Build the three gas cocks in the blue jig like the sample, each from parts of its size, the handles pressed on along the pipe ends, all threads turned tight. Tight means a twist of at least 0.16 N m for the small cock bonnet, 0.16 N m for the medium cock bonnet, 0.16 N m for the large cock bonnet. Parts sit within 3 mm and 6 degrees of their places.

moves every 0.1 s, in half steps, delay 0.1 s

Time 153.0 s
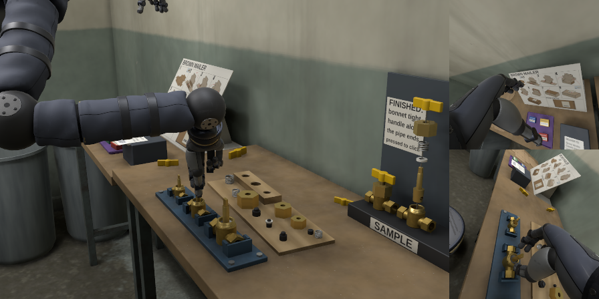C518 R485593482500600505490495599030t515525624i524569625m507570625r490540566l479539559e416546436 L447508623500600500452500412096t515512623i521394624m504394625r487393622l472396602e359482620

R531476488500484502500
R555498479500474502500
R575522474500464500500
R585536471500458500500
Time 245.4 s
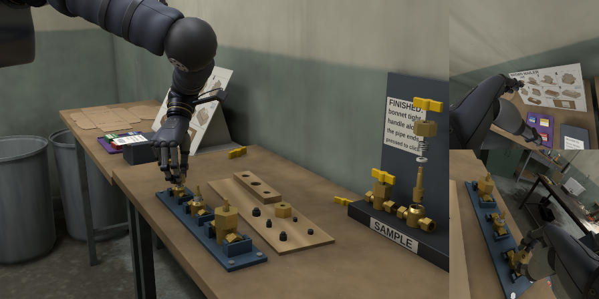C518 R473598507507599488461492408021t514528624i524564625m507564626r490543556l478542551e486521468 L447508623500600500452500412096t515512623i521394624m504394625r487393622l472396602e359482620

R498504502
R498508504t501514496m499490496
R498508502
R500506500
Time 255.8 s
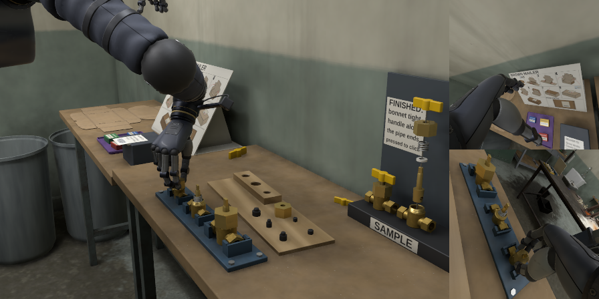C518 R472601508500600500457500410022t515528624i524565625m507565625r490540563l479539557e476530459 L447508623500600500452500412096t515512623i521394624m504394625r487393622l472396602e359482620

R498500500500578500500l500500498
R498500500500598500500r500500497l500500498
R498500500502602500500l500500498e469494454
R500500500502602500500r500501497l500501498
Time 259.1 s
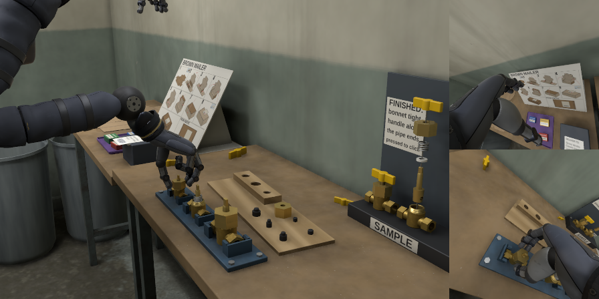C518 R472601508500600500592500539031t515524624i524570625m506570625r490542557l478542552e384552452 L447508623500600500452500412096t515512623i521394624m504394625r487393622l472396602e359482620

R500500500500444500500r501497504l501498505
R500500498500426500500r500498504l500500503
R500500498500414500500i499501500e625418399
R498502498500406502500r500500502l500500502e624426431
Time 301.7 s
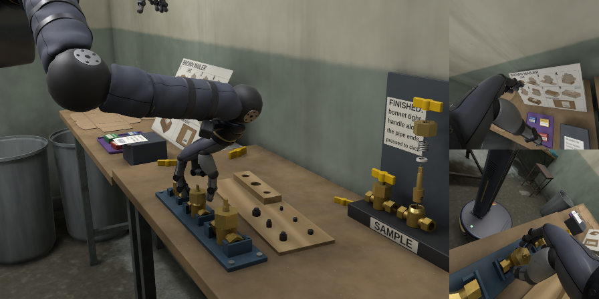C518 R485598482501600500414500551041t515518624i524575625m507574625r490541566l479539559e446530431 L447508623500600500452500412096t515512623i521394624m504394625r487393622l472396602e359482620

R498498500498400500500
R498500498500400502500
R500500500500398502500
R500500500500398500500
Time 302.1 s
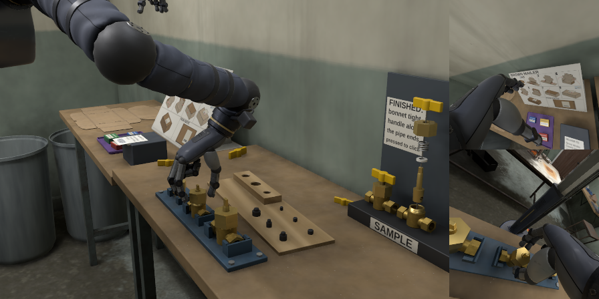C518 R484598482500600500406500467041t515518624i524575625m507574625r490541566l479539559e463521436 L447508623500600500452500412096t515512623i521394624m504394625r487393622l472396602e359482620

R500500502500400500500
R498498500500420500500
R498498500500460500500
R498500500500490500500
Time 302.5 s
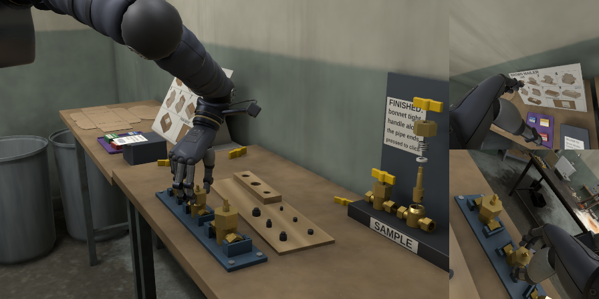C518 R485598483500600500442500418041t515518624i524575625m507574625r490541566l479539559e473513442 L447508623500600500452500412096t515512623i521394624m504394625r487393622l472396602e359482620

hold
hold
Rt500505500i500495500m499495500
hold
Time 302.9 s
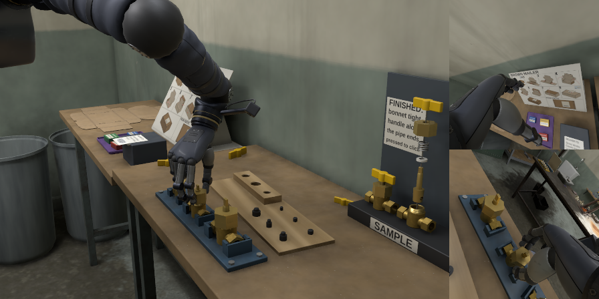C518 R484598482500600500446500416041t515519624i524574625m507574625r490541566l479539559e473512442 L447508623500600500452500412096t515512623i521394624m504394625r487393622l472396602e359482620

Rt500505500i500495500m500495500
Rt500504500i500495500m500495500
Rt500501500i500499500m501500500
Rt500506499i499496499m500497499r500500499
Rt501515496i499493498m500494497r500500497l500500498
Rt502521494i498489497m499490496
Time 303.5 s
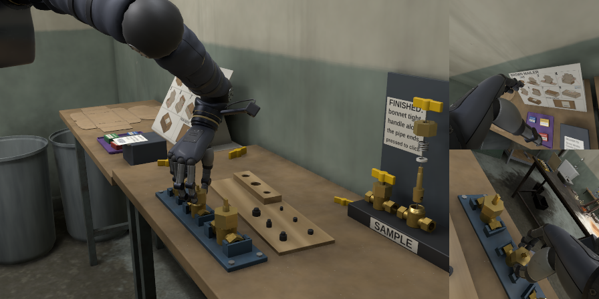C518 R484598482500600500446500416031t515523624i524569626m507570625r490540566l479539559e473512442 L447508623500600500452500412096t515512623i521394624m504394625r487393622l472396602e359482620

R500500500500520500500i499490497r500500497l501500497
R500500500500564500500t502520494i499489497m499489497r500500497
R500498500500598500500l501501497
R500498500500610500500r499500497
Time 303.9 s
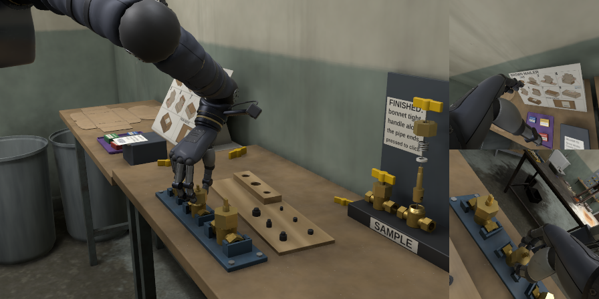C518 R485598483500600500436500423029t515525624i524568625m506569625r491540563l479539557e471515441 L447508623500600500452500412096t515512623i521394624m504394625r487393622l472396602e359482620

R498500498500610500500
R498500498500610500500r500500497l500500498e430538470
R498500498500610500500
R498500498500610498500
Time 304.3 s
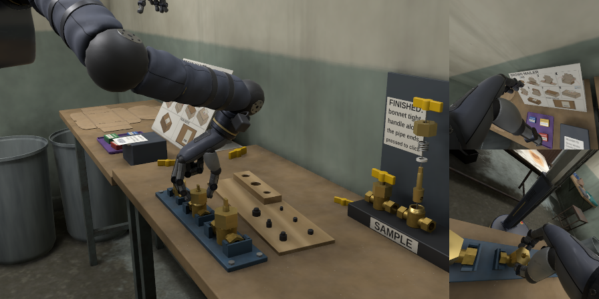C518 R485598483500600500400500506028t515525624i524568625m506568625r490540560l479540554e458524435 L447508623500600500452500412096t515512623i521394624m504394625r487393622l472396602e359482620

R498500498500610498500t503521494r500501498l500501499
R498500500500610500500
R498500500500610500500
R498500498500610498500r499501499l500501499e376546509
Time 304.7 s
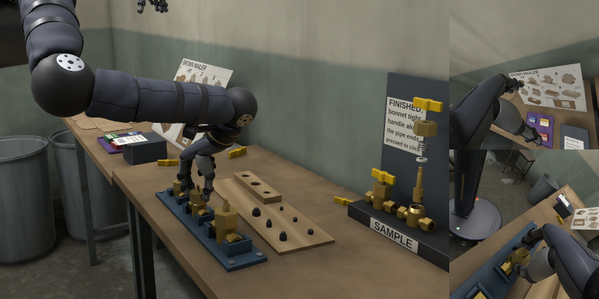C518 R485598483499600500437500578028t514525624i524568625m506568625r491541557l479540552e437533429 L447508623500600500452500412096t515512623i521394624m504394625r487393622l472396602e359482620

R498500498498610498500
R498500500498610498500e377538529
R498500500498610498500t504521494r500502499e386526532
R498500500500610498500
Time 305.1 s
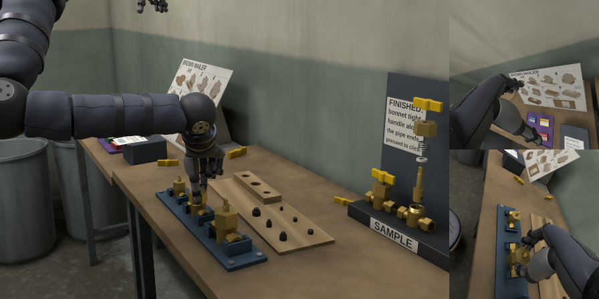C518 R485599482499600500516500599028t514525624i524568625m506568625r490542556l478541551e411541432 L447508623500600500452500412096t515512623i521394624m504394625r487393622l472396602e359482620

R498500500500610498500
R496500502498608500500e416544579
R496500502498606500500e438536574
R496500502498608500500e458536572
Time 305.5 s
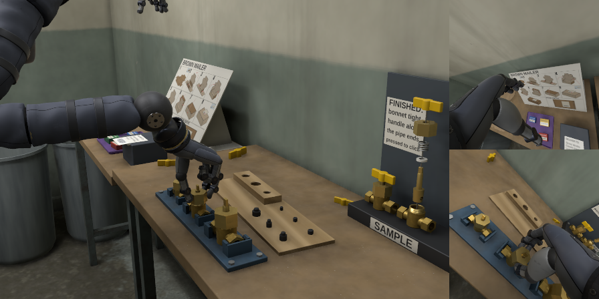C518 R485599482499600501584501555028t515525624i524568625m506569625r490543556l478541551e390549445 L447508623500600500452500412096t515512623i521394624m504394625r487393622l472396602e359482620

R498498502498592498500e478534565
R498498502498550498500
hold
R500498502498502500500
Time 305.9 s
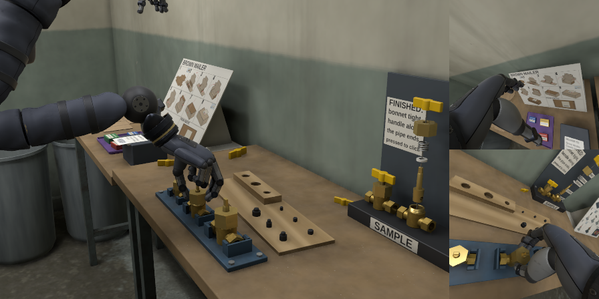C518 R484599482500600501600500497028t515525624i524568625m506569625r490543556l478541551e384555457 L447508623500600500452500412096t515512623i521394624m504394625r487393622l472396602e359482620

hold
hold
hold
Rt502517496i498490498m500491497
Rt501507499i499496500m500496499
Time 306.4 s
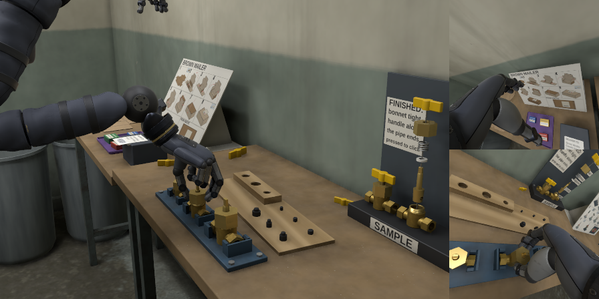C518 R485599482500600500600500494028t515525624i524568625m506569625r490543556l478541551e384556458 L447508623500600500452500412096t515512623i521394624m504394625r487393622l472396602e359482620

Rt500499500i500501500m500501500
Rt500498500i501502500m500502500
Rt500497500i501503500m500503500
Rt500497500i500504500m500504500
hold
Rt500498500r500499502l500498502
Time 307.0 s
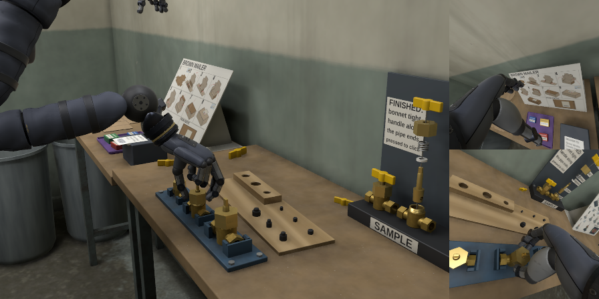C518 R484599482500600500600500495036t515521624i524572626m506572626r490543556l478541551e384556458 L447508623500600500452500412096t515512623i521394624m504394625r487393622l472396602e359482620

Rm500501500r500498506l500498505
Rt500499500r500498504l501498505
R500500500500496500500r500497504l501500503e501492486
R500498500500470500500r500498504l500500502e519452415
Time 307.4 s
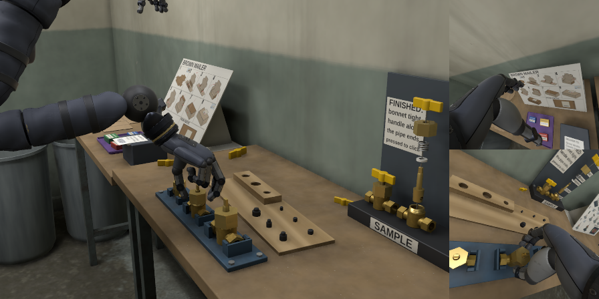C518 R484599482500600500600500495040t515520624i524574626m506574626r490541560l478539555e384556458 L447508623500600500452500412096t515512623i521394624m504394625r487393622l472396602e359482620

R500500500500436500500l500500502
R498502498500414500500
R500500496502404500500r500500502l500500502e594368361
R500500498502406502500e612370388
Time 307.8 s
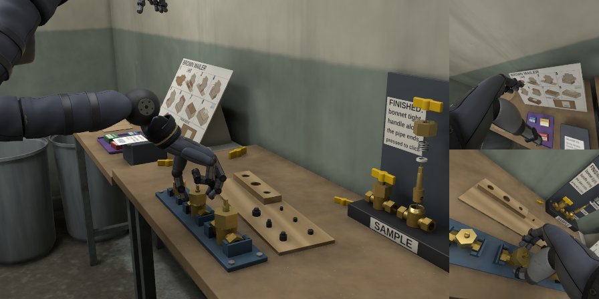C518 R484599483500600499594500535040t515520624i524574626m506575626r490539564l478539558e393540435 L447508623500600500452500412096t515512623i521394624m504394625r487393622l472396602e359482620

R500500500500418502500r500501501e589416439
R500498502500428500500r500501501l501500501e561464477
R500498502502424500500e544506500
R500498500502416500500e535544520
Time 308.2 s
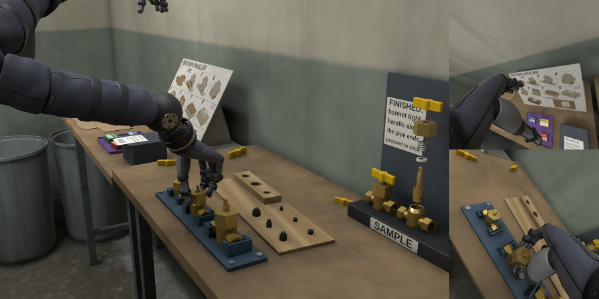C518 R484599482499600499555501584040t515520624i524574626m506575626r490540566l478539559e412522420 L447508623500600500452500412096t515512623i521394624m504394625r487393622l472396602e359482620

R502498500502408500500e538568536
R500500500500402500500e551572545
R500500502500398500500e574542534
R502500502500398500500
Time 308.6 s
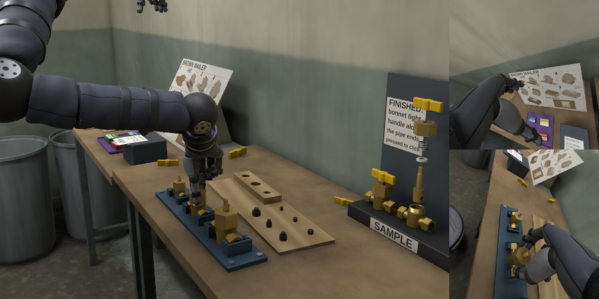C518 R484599482500600500500500600040t515520624i524574626m506575626r490540566l479539560e421534427 L447508623500600500452500412096t515512623i521394624m504394625r487393622l472396602e359482620

R500500500498400500500
R500500498498400500500
R500500498500398500500
R500498500500398500500e591462519
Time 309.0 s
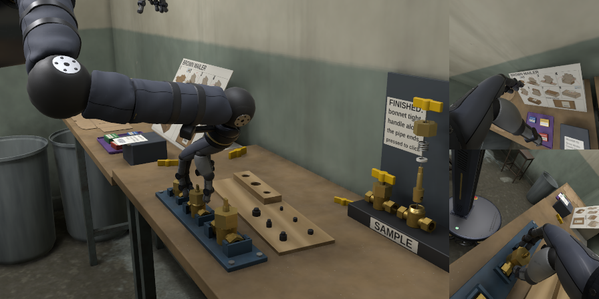C518 R484599483500600500431500572040t515520624i524574626m506575626r490540566l479539560e441532430 L447508623500600500452500412096t515512623i521394624m504394625r487393622l472396602e359482620

R500498502498400500500e587454521
R500500500498400500500
R500500500500400500500
R498500500500402500500
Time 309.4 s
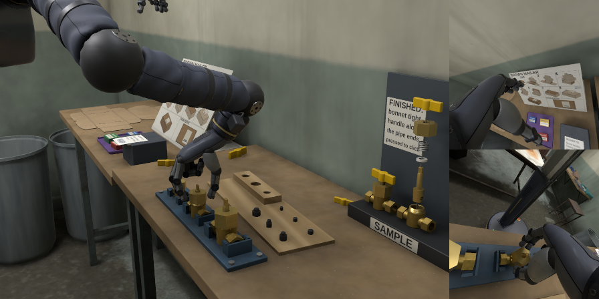C518 R485599482501600500400501494040t515520624i524574626m506575626r490540566l479539560e460523435 L447508623500600500452500412096t515512623i521394624m504394625r487393622l472396602e359482620

R498498500500402502500
R500498500500400502500
R500500500500420500500
R498500502500460500500
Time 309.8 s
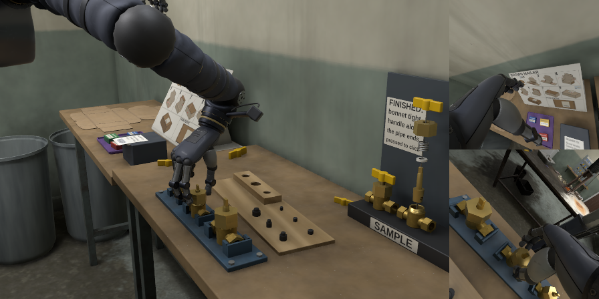C518 R485598482500600500432500427040t515519624i524574626m506575626r490540566l479539560e471514441 L447508623500600500452500412096t515512623i521394624m504394625r487393622l472396602e359482620

hold
R500500500500500500500
R500500498
Rt500505500i500494500m500494500
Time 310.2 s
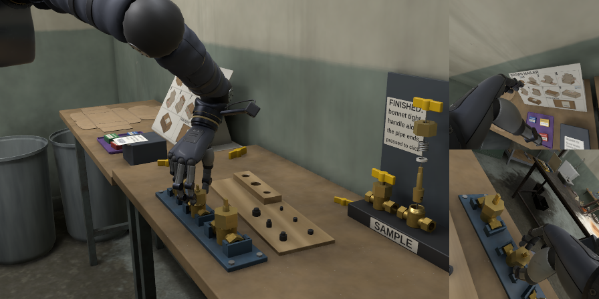C518 R484599482500600500446500416040t515519624i524574626m506575626r490540566l479539560e474512442 L447508623500600500452500412096t515512623i521394624m504394625r487393622l472396602e359482620

hold
Ri500494500m500494500
Rt500499500i500494500m500494500
Rt500503499i499497499m500498499
Rt501512497i499494498m500495497r500500498l500500498
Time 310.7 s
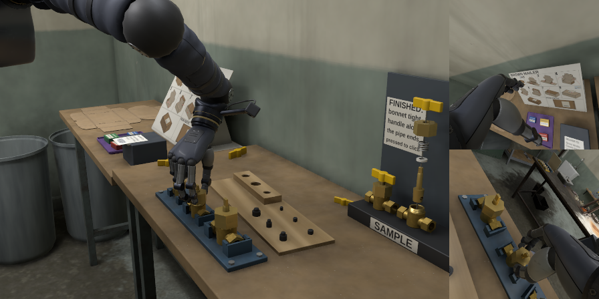C518 R484598482500600500446500416031t515522624i524568626m506568626r490540566l479539560e473512442 L447508623500600500452500412096t515512623i521394624m504394625r487393622l472396602e359482620

Rt502521495i498492497m500492496r500500497
Rt502522494i499490497m500491496l501500497
R500498502500520500500m500491497r500500497
R500498500500562500500m499490497r500500497l501500497
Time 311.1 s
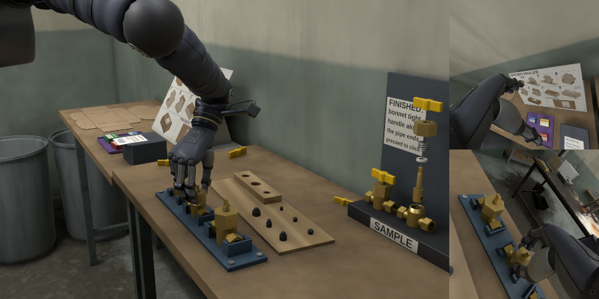C518 R484599482500600500444500417029t515524624i524568625m506568625r490540563l479539557e473512442 L447508623500600500452500412096t515512623i521394624m504394625r487393622l472396602e359482620

R500500500500596500500t502520495r500500497
R498500500500608500500r500500497l500500498
R498500500500608500500i498489497r500500497l500500498
R498500500500606500500
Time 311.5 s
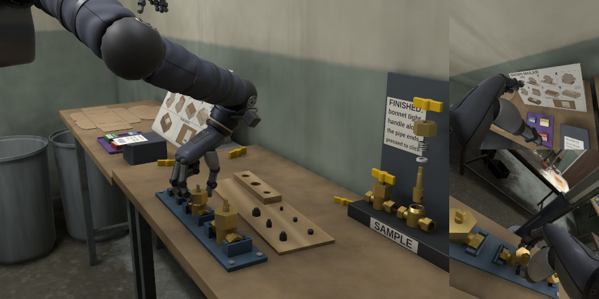C518 R485599482500600500407500463029t515524624i524568625m506568625r491540560l479539555e465520438 L447508623500600500452500412096t515512623i521394624m504394625r487393622l472396602e359482620

R498500500500606498500r500501498l500501498e426534470
R498500500500608498500
R498500500500608500500
R498500500500606500500r499501499l500501499
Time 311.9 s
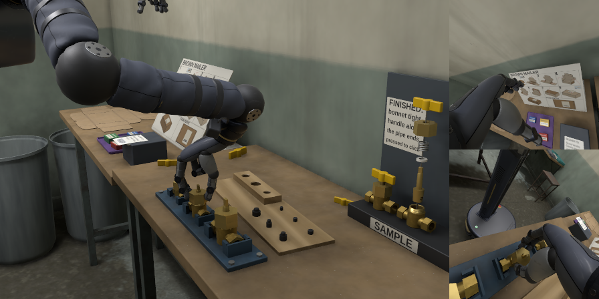C518 R485599483500600500414500552029t514524624i523567625m506568625r491541558l479540552e449528431 L447508623500600500452500412096t515512623i521394624m504394625r487393622l472396602e359482620

R498500498500606500500
R498498498500608498500e380546505
R498500500500608498500t504521494r500501499l500501499e375552521
R500500500500608498500
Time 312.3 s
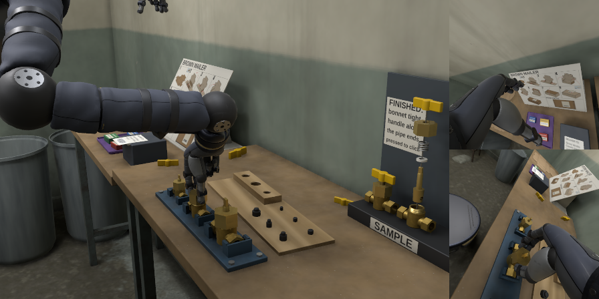C518 R484599482500600500479500598028t514524624i523567625m506568625r490541557l478541551e426536429 L447508623500600500452500412096t515512623i521394624m504394625r487393622l472396602e359482620

R500500500498606500500
R498500500498606500500
R498500500498606498500
R498500500498604498500
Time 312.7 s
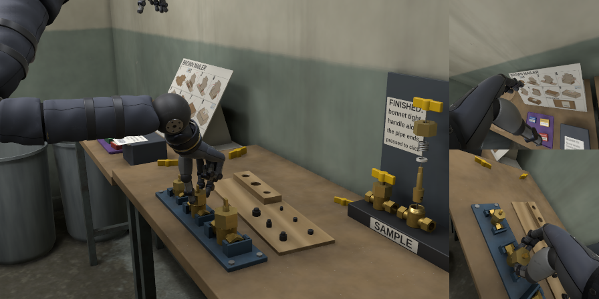C518 R485599482499600500556500583028t515525624i523568625m506568625r490542556l478542551e402544435 L447508623500600500452500412096t515512623i521394624m504394625r487393622l472396602e359482620

R498500500498604500500e430540580
R498500500498604500500e452530569
R498500502498590498500e469528560
R498498500498550498500
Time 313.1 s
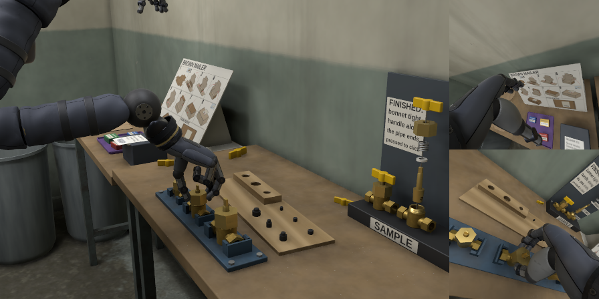C518 R485599482500600501598500519028t515525624i523568625m506568625r490542556l478542551e386552451 L447508623500600500452500412096t515512623i521394624m504394625r487393622l472396602e359482620

R498498500498516500500
hold
hold
Rt501513497i499493498m500493498r500501500
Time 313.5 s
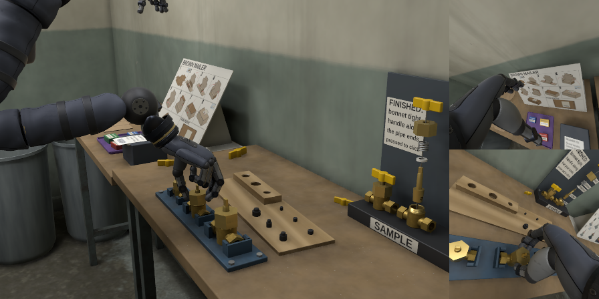C518 R485599482500600501600500504028t515525624i524568625m506568625r490542556l478542551e384555456 L447508623500600500452500412096t515512623i521394624m504394625r487393622l472396602e359482620

Rt500503500i500498500m500498500r500501500
Rt500499500i500501500m500501500r500499500
Rt500498500i500502500m500502500r500499500
Rt500497500i500503500m500503500
Rt500496500i500503500m500504500
Rt500497500i500503500
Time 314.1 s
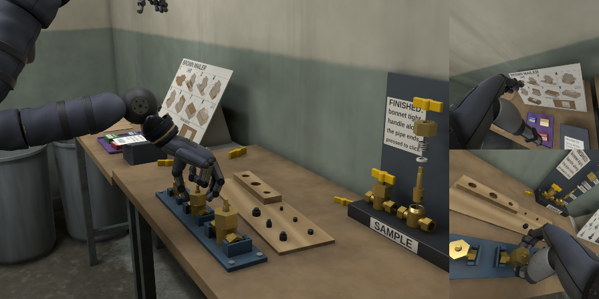C518 R484599482500600500600500505035t515522624i524572626m506572626r490542556l478542551e384555456 L447508623500600500452500412096t515512623i521394624m504394625r487393622l472396602e359482620

Rl500500501
Rr500499504l500499501
Rl501498505
R500500502500488500500r500499507l501497505e510480463
R500500502500456500500l501499505e534436390
